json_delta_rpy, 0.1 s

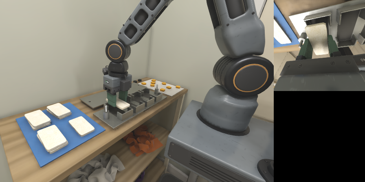R 411 143 931, 0 1 -100, -12 -99 -1, 44. Base. Camera 110 482 1164, 49 -78 -38, -83 -56 7

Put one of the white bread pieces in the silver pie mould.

{"arm": {"position": {"x": -0.3, "y": -1.0, "z": -2.9}, "grip": 0.46}}
